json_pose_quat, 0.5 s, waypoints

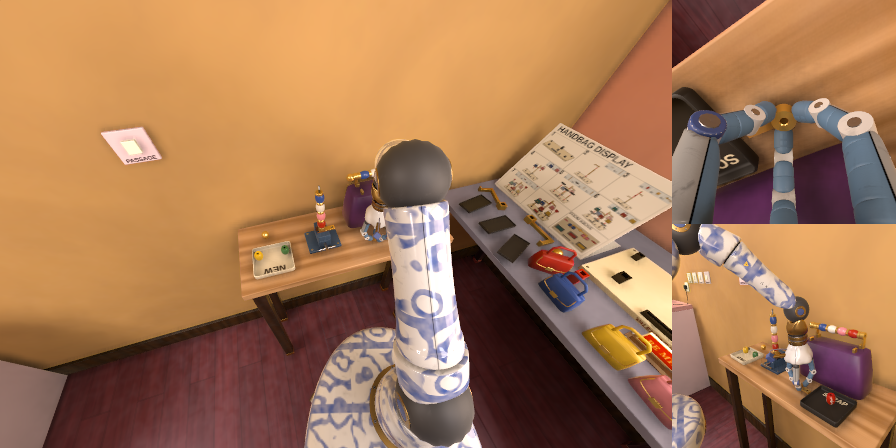R 531 10 19, 1 0 -100, 68 74 1, 16, tips 0 -16 146, 14 8 146, -14 7 146. Camera 18 150 675, 66 -1 -76, -1 -100 0
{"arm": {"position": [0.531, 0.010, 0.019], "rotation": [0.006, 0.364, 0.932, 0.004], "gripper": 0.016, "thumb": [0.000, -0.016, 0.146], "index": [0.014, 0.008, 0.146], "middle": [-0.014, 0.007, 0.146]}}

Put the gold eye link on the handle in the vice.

{"arm": {"position": [0.520, 0.040, 0.110], "rotation": [0.004, 0.366, 0.931, 0.005], "gripper": 0.002, "thumb": [0.000, -0.004, 0.140], "index": [-0.002, 0.000, 0.137], "middle": [0.002, -0.001, 0.137]}}
